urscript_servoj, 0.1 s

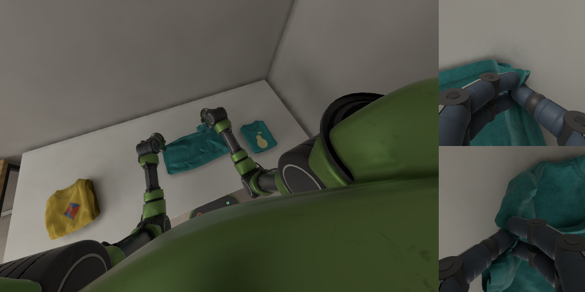R joints -6 4 101 10 -56 161, 589 -159 110, 19 -2 -98, -92 -36 -17, 0, tips 0 -7 146, 12 4 147, -12 4 146. L joints -7 2 95 10 -48 160, 577 147 60, 19 2 -98, 91 -37 17, 0, tips 0 8 145, 12 -2 146, -12 -4 147. Torso joints 677. Base. Camera 90 -24 881, 39 -17 -90, -39 -92 0
servoj([-0.1027, 0.0618, 1.7679, 0.1669, -0.9714, 2.8138]) # right
rq_move(255) # right
set_thumb([0.000, -0.007, 0.146]) # right
set_index([0.012, 0.004, 0.147]) # right
set_middle([-0.012, 0.004, 0.146]) # right
servoj([-0.1300, 0.0264, 1.6640, 0.1763, -0.8340, 2.8011]) # left
rq_move(255) # left
set_thumb([0.000, 0.008, 0.145]) # left
set_index([0.012, -0.002, 0.146]) # left
set_middle([-0.012, -0.004, 0.147]) # left
set_torso([0.677])
set_base([0.000, 0.000, 0.0000])

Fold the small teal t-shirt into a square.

servoj([-0.1036, -0.0469, 1.8622, 0.1986, -0.9050, 2.7673]) # right
set_thumb([0.000, 0.021, 0.129]) # right
set_index([0.012, -0.017, 0.135]) # right
set_middle([-0.012, -0.015, 0.136]) # right
servoj([-0.1312, -0.0351, 1.7076, 0.2011, -0.7574, 2.7558]) # left
set_thumb([0.000, -0.018, 0.129]) # left
set_index([0.012, 0.017, 0.135]) # left
set_middle([-0.012, 0.017, 0.135]) # left
set_base([0.000, 0.000, 0.0002])
